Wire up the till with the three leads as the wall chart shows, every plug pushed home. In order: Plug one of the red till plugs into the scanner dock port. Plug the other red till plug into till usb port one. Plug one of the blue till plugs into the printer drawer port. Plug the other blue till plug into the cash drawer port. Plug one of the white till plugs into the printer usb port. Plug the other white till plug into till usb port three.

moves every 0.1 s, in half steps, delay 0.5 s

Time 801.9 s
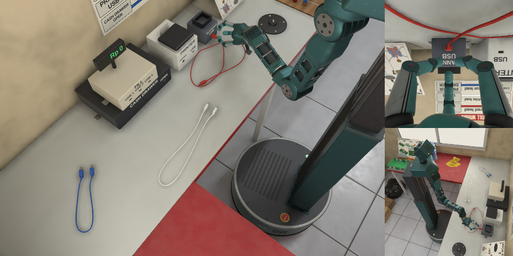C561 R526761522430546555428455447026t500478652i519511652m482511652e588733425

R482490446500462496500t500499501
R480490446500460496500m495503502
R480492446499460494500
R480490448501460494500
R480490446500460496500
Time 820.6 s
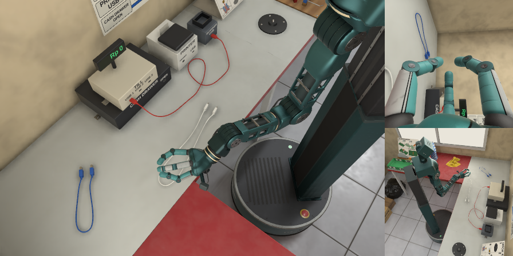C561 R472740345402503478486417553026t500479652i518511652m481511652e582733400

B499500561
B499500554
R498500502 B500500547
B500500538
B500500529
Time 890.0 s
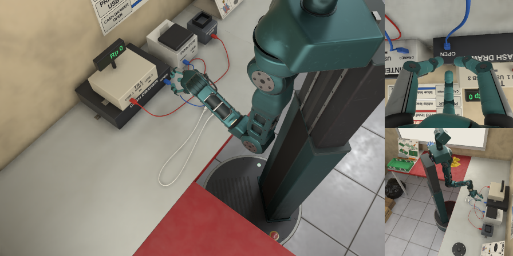C561 R477756452437556553423454457026t500479653i518510653m482511653e548735374

R503496488497526527500
R503498488497526528500
R503498488495526529500
R503498488495526527500
R501498488497526527500
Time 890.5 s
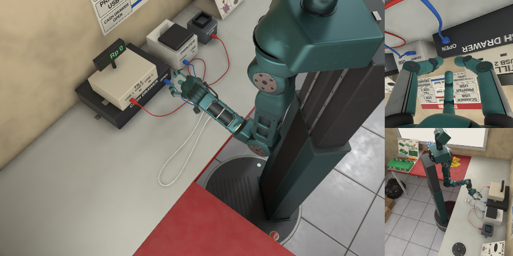C561 R477754449440543568428434477026t500478653i518511653m481511653e553735371

R501498488497526527500
R501496488497526527500
R501496488497526527500
R501498488497526528500
R503498488495526529500
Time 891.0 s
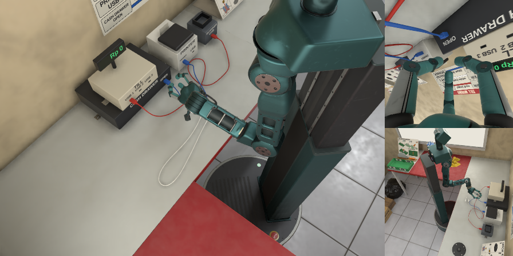C561 R478753446448532579442419494026t500478653i518511653m481511653e556734371

R503498488495526527500
R501498488495526527500
R501498488497528527500
R501498490497528527500
R499498490495526527500
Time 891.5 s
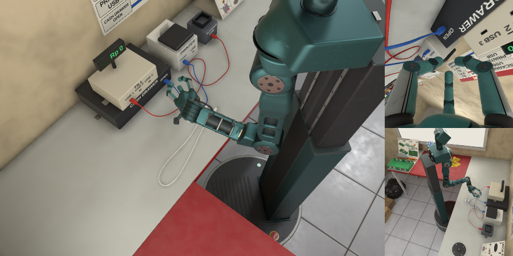C561 R479752443463522590467406509026t500478653i518511653m481511653e556734372

R501498490495526527500
R501498490497526527500
R501498492497526527500
R501498492495526527500
R499498490495528527500
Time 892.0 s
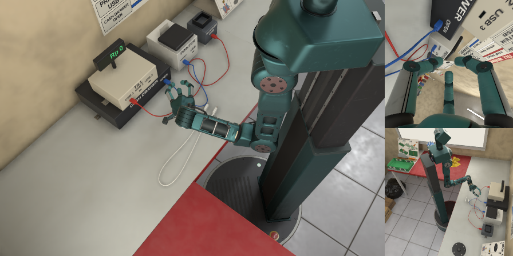C561 R480752440482518597494402517026t500478653i518511653m481511653e554735374

R499498490495528527500
R499498492495526527500
R501498492495526527500
R501498492495528527500
R499498492495528525500
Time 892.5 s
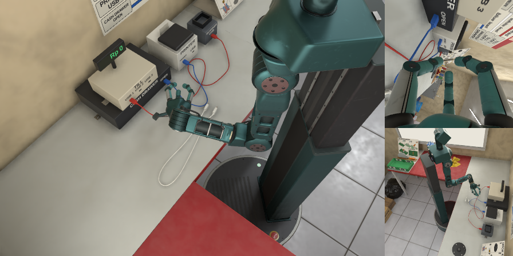C561 R481751437501520598522404519026t500478653i518511653m481511653e549735375

R499498494495528525500
R501498494497528525500
R501500494497528527500
R501500492495526527500
R501498494495526527500
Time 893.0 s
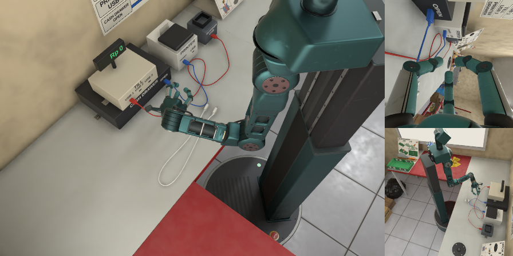C561 R481751435518526595547413514026t500478653i518511653m481511653e543735376

R501498494495528525500
R499498494495528525500
R499500494495526525500
R502500496495526527500
R502500496497528527500
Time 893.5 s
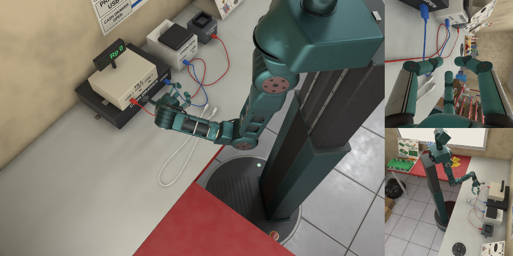C561 R482751433536537586570429502026t500478653i518511653m481511653e537734376

R501500494497528525500
R501502494495526523500
R501510494496520519500
R503518492497512510500
R503516494
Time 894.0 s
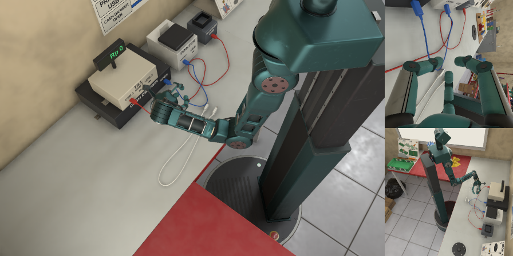C561 R482751431545551573583447485026t500478653i518511653m481511653e533734377

hold
hold
hold
B496500502
B485500509
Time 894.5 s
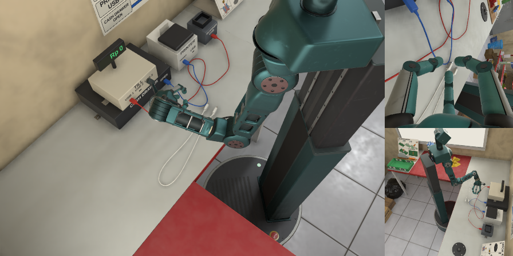C561 R483754429549560563587460471026t500478653i518511653m481511653e532734378

B469499519
R506496499500500502500 B455499529
B446498533
B444498534
B449499531
B460499524
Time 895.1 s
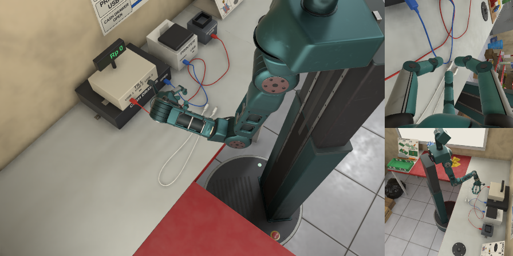C561 R484755428549560564587459472026t500478653i518511653m481511653e534734378

B475500516
B490500506
hold
hold
hold
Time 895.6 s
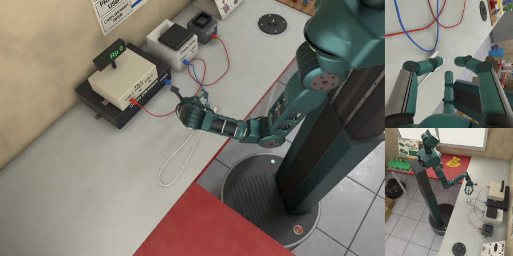C561 R504754423541560568590460481026t500478653i518511653m481511653e560734378

hold
R499516512t500502500i499499500m501499500
R490536521t500504498i496498498m504498498
R483552530t500507497i492495496m508495496
R482560532t500501500i499500500m501500500
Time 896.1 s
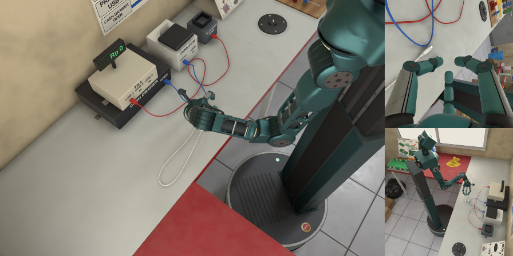C561 R511754422539560570590460485026t500478653i518511653m481511653e567734379

R485566530t500498501
R491564523
R495548513
R498530504
R500514500
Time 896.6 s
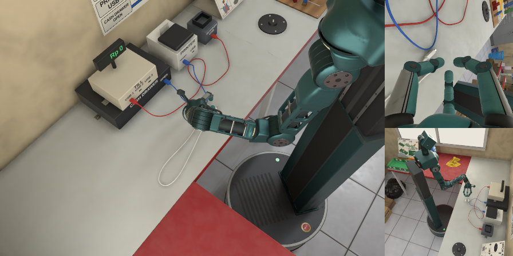C561 R509761426539560570590460484019t500482651i515509651m485509651e566734379

hold
hold
R500502500t500502500i498499500m501499500
Rt500504500i496498500m503498500
hold
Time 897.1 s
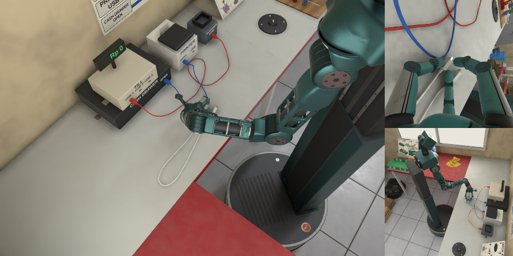C561 R506774431539560570590460484022t500480652i516509652m483510652e565733380

Rt500504500i496498500m503498500
Rt500504500i496498500m504498500
Rt500504500i496498500
Rt500499500i496497500m499500500
Ri495497500
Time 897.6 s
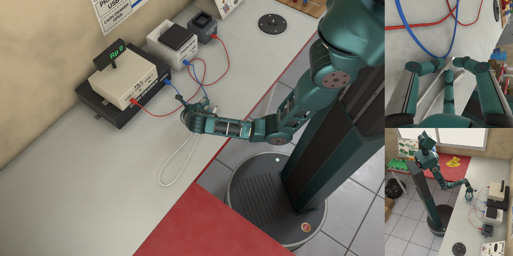C561 R506775431539560570590460484019t500482652i515509652m485509652e565733380

Ri495497500
Rt500503499i497498498m504498499
Rt500507497i493496495m508495496
Rt500506498
Rt500506497i493496495m508496496
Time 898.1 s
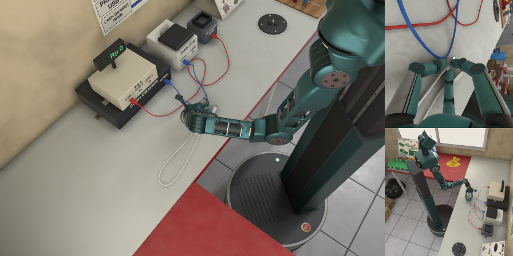C561 R506775431539560570590460484010t500486653i509505653m487507653e566733380

Rt500506497i492495495m508495495
Rt500507497i491495495m509495495
Rt500508496i490494494m510494494
R500498500t500509496i489494493m511493494
R500494500i488493493m512493493
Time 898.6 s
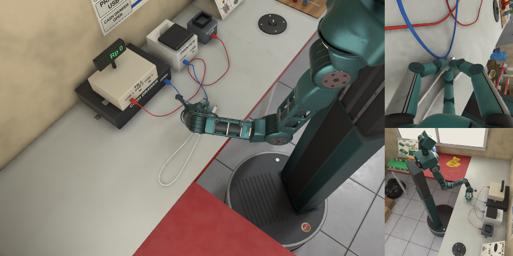C561 R506775431539560570590460484007t500487652i507504652m489507652e566733380

R500486500t500510495i488493492m513492492
R498478500t500511495i488493492m514492492
R492466501502498498500
R484460502503494492500
R478466500504488483500
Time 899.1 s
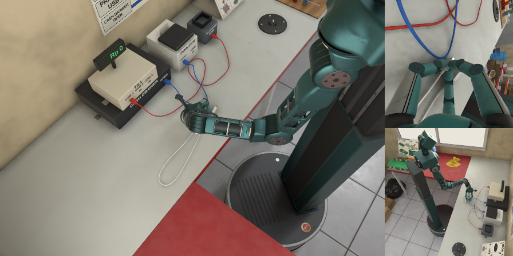C561 R506775431539560570590460484005t500487652i506503651m489506652e566733380

R478478500507482475500
R478486500509480471500
R476486501509480471500
R476488501509478473500
R476488501509478473500
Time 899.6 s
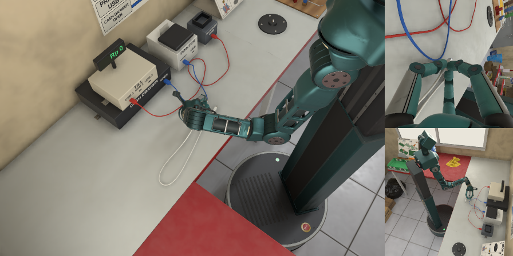C561 R504767431539558572589457487003t500488652i504502650m489506652e564733380

R476490503509478471500
R474490503509478471500
R476492501507480471500
R476492501507480473500
R476490501509478473500
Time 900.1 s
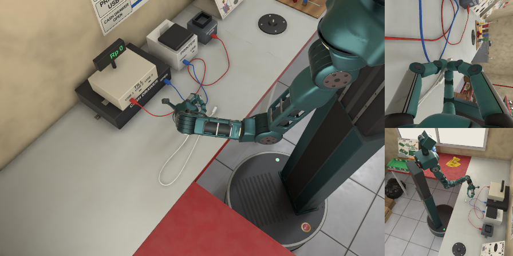C561 R498763431537542583577436498003t500488652i504502650m489506652e557731380

R476492503509478471500
R476490503509478471500
R476492503509478471500
R476492501507480473500
R476492501507480473500
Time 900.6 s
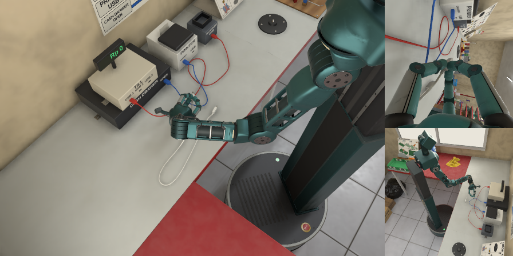C561 R491760432529526592557418506003t500488652i504502650m489506652e551729379

R476490503509478471500
R476492503509478471500
R476492503509480471500
R476492503509480471500
R476490503509478473500
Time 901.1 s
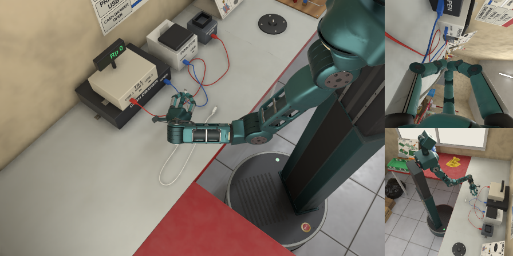C561 R484757433515513598532406508003t500488652i504502650m489506652e547728378

R476490503509478473500
R476492503509478471500
R476492505509478471500
R476492505509478471500
R476494505509480471500
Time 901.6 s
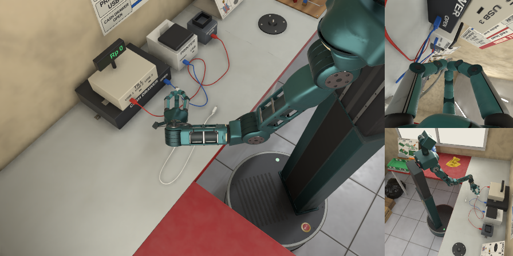C561 R477755434498503600504400503003t500488652i504502650m489506652e545727378

R477494507509480473500
R477494507509478473500
R477496507509478471500
R475498509507480473500
R473500513506486481500
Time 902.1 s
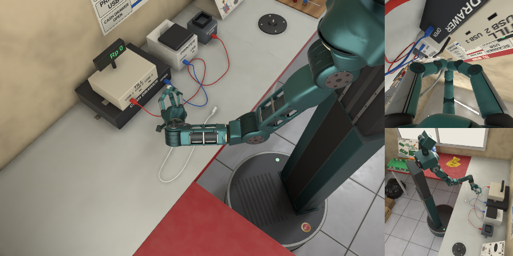C561 R470752435478499598478403494003t500488652i504502650m489506652e545727378

R473504513503494490500
R481506510
hold
R500500500500498500500
hold
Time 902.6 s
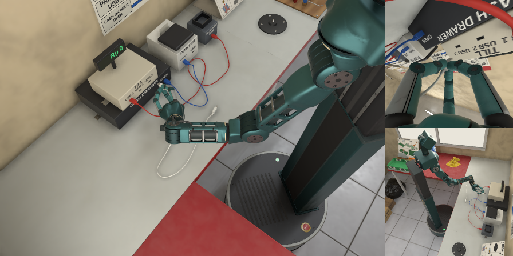C561 R463751437460500592457412481003t500488652i504502650m489506652e545727379

hold
R488500503498498496500
R479500508497494494500
R479500508
R489502507
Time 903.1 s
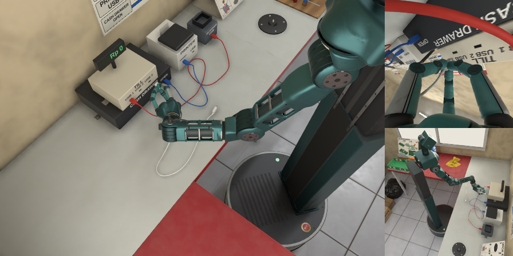C561 R460752439458500591455413479003t500488652i504502650m489506652e541725380

R494500505
hold
hold
hold
R498500502
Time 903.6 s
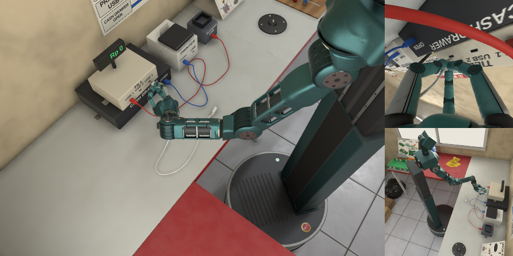C561 R457752440456502590453414479003t500488652i504502650m489506652e539724381

R496500502500500498500
R494500505
R494500505
R494500505
R494500505
R494500505t500513493i488493491m516490490
Rt500514492i486492490m518489488
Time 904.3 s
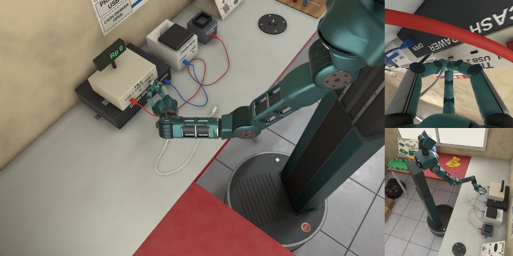C561 R456752441456502590453414479003t500488652i504502650m489506652e538723381

Rt500516491i484491488m520488486
hold
hold
R495498507
R493498509
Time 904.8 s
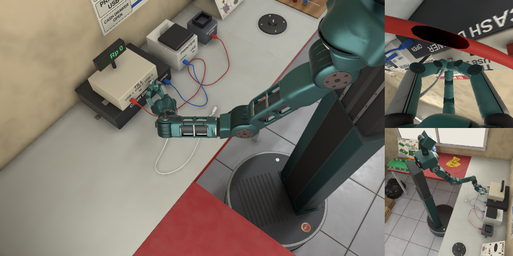C561 R455752441456502590452415479002t500488652i503502650m489506652e536722382

R491500509
R489500511
R487500514
R488498515
R488498517
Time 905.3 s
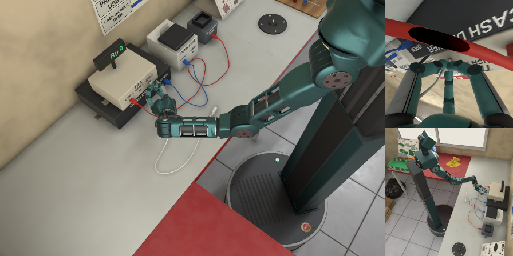C561 R455752441456502590452415479002t500488651i503502649m490506651e536722382

R488500519
R488500517
hold
R490498519
hold
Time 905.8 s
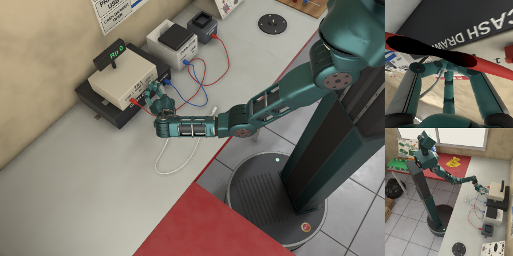C561 R454752442456502590452415479001t500488651i502501648m490506651e535721382

hold
hold
R495498513
Rt500517490i484491488m522487485
R494498515t500519489i483490486m524486483
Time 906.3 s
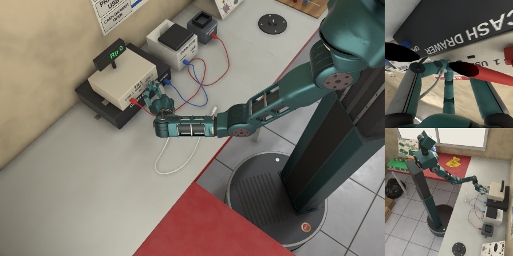C561 R453752442456502590452415479000t500488651i501501648m490506651e534720382

R492498515i482490486
R490498517
R488498517
hold
hold
hold
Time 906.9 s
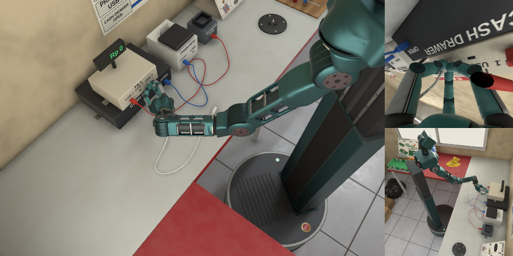C561 R453752442455503589452415479000t500488651i501501648m490506651e534720382

R495500509
R498500502t500515492i487493491m519489488
R498500502t500505498i495497497m507496497
R498500502t500499500i501500500m499500500
Rt500499500i501501500
Rt500498500i502501500m499501500
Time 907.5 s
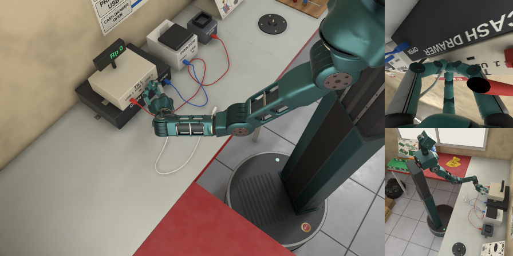C561 R452752442456503590452415479000t500488651i500500647m490506651e533720382

Rt500498499i503502500m499501499
R500500502t500495500i509505502m495503500
Rt500493500i513507503m493504500
Rt500495501i512507504m494504501
Ri509505503m498501501
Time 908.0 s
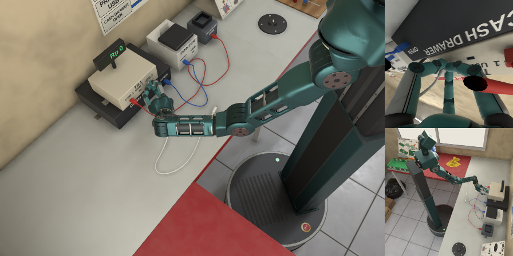C561 R452752442456502590452415479003t500486652i501501648m488507651e533720382

R502500500498500500500i505503502m500500501
R508498499489502511500i503502501
R512494497482504522500i503502501
R510492499477504525500
R506494499474504521500
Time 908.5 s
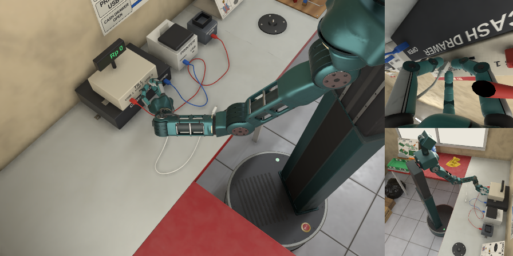C561 R452752443456502590452415479020t500479652i512507650m482510651e533720382

R502496502474504519500
R500496502474504519500
R500496502474504519500
R502494502474504519500
R502496502474502519500
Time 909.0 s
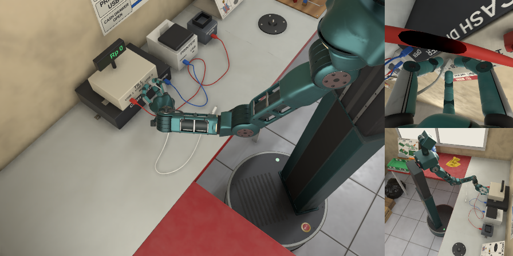C561 R454751442457509590465407492025t500479653i518510652m482510652e537723382

R502496502474502519500
R500496502472504519500
R500496502472504517500
R500496504472502517500
R502496504474502517500
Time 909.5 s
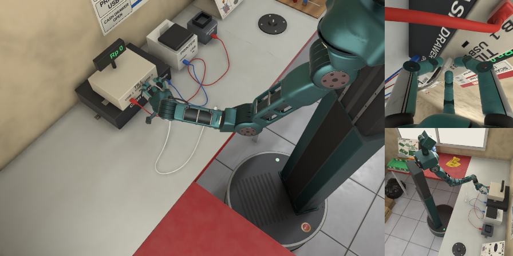C561 R454751442458523588482403516025t500479653i518510652m482510652e541724384

R502496504474502517500
R502496504472502519500
R500496504472502519500
R500496504472502517500
R502498504472502517500
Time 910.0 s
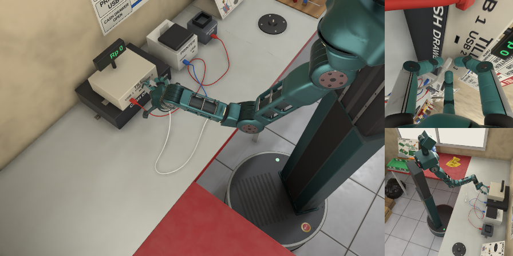C561 R455750443455537581499409541025t500479653i518510652m482510652e543725387

R504498504472502517500
R502498504472502517500
R502498504472502517500
R503498506472502517500
R503498506474500517500
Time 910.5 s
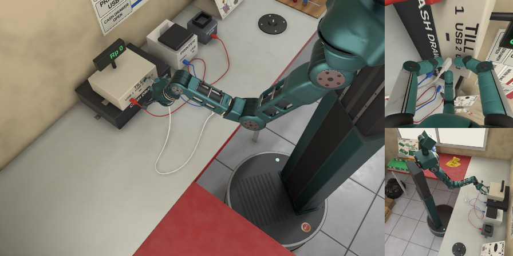C561 R455750443449548571514423562025t500479653i518510652m482510652e546726391

R503500506474500517500
R502500504474500515500
R500500502485500512500
R498500502499500510500
hold
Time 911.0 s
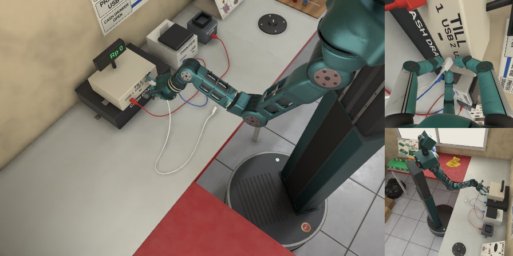C561 R455749444442557559526445579025t500479653i518510652m482510652e549727395

R500502500
hold
Rt500503500i498499500m502499500
Rt500505500i496498500m504498500
Rt500505500
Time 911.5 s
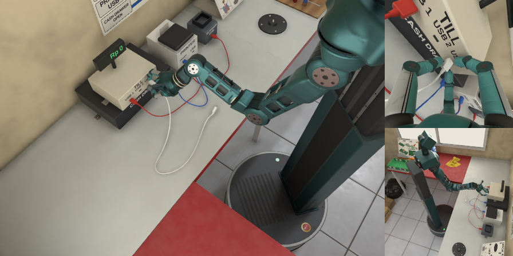C561 R455749445436557551531459586025t500479653i518510652m482510652e552728397

Rt500505500i496498500m504498500
Rt500500499i496498501m500500499
Ri496498500m500500499
Rt500499499i496497500
Ri495497500
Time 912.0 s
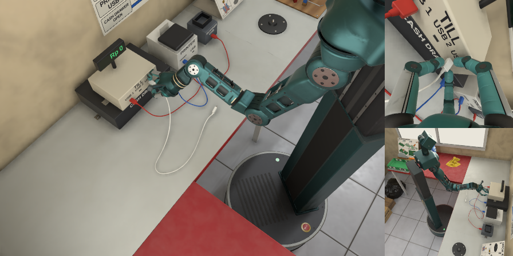C561 R455750445435556551532459585020t500482653i516509652m484509653e552728397

Ri495497500
Ri495497500
Ri498499499
Rt500508496i490494493m510494495
Rt500516492i482490486m520489488
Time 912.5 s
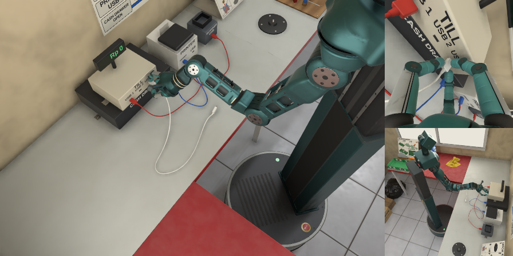C561 R455750445435556551532459585017t500481652i511506653m484509652e552728397

Rt500521489i477487481m526485483
Ri480488484m524486484
hold
Ri482489485
hold
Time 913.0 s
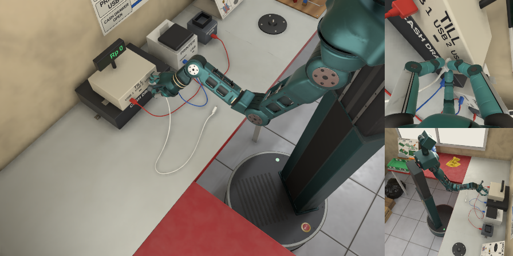C561 R455750445435556551532459585009t500483652i503502650m485509652e552728397

hold
Rt500510495i490494493m513493493
Rt500499500i499500500m501500500
Ri501500500m499500500
Rt500499500i502501500m499501500
Rt500499500i502501500
hold
Rm500500499
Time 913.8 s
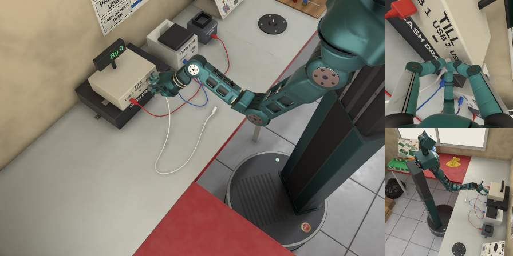C561 R455749445435556552532458585006t500484651i502501649m486508651e552728397

Rt500500499
hold
R498502500
R498504500t500503501i500500503m502499501
Rt500502501m499500501
Rt500503501i504502502m498501501
Rt500504497i494497495m507496496
